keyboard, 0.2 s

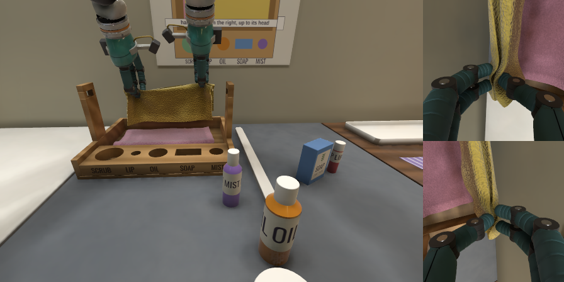R -26 77 536, -2 88 47, -5 -47 88, 1, tips 0 -8 145, 12 10 146, -12 10 147. L -202 100 527, -2 89 46, 5 46 -89, 4, tips 0 13 145, 12 -9 148, -12 -8 147. Base. Head -9 26. Camera 996, 0 44 90, 100 0 0

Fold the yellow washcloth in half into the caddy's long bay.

R> d1 f18 s15 k1 x1 L> f17 s12 k1 x4
